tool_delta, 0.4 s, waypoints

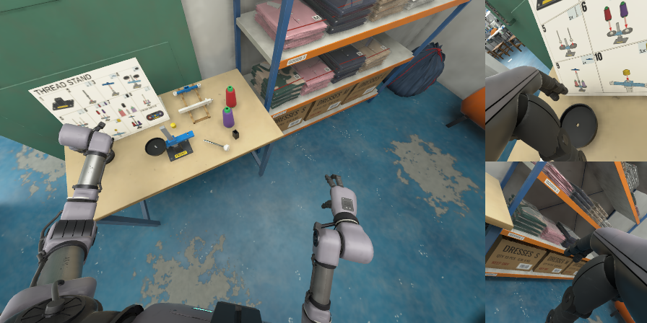R 326 620 140, 13 90 41, 19 -43 88, 96, tips 15 -12 123, 26 105 124, 5 106 125, -11 40 66, -27 38 59. L -648 650 347, -3 100 2, 92 4 -38, 96, tips 15 12 123, 26 -105 124, 5 -106 125, -11 -40 66, -27 -37 60. Base. Head 9 67. Camera 739, 0 92 40, 100 0 0

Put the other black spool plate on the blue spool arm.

R500500500t500500501i500500500m500500500r500500499l500500500 L483465528496499485500t500500500i500500500m500500500r500500500l500500500 B500500500
